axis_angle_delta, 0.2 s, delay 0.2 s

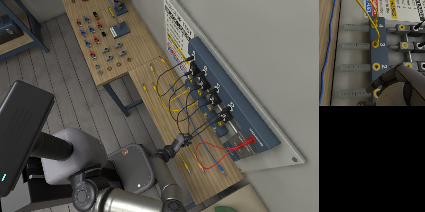R 497 -117 902, 76 -28 -59, 61 62 50, 9, tips 13 24 105, 13 54 105, 6 36 62, -8 34 55. Base. Camera 342 -254 1819, 10 38 -92, 89 -44 -8

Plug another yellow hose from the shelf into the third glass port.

position: -1.0 -4.5 -0.8; rotation: -0.13 0.57 -0.81 19.1; gripper: 0.9; thumb: 0.0 0.0 0.0; index: 0.0 0.0 0.0; middle: 0.0 0.0 -0.1; ring: 0.0 0.0 0.0
base: 0.0 0.0 0.0
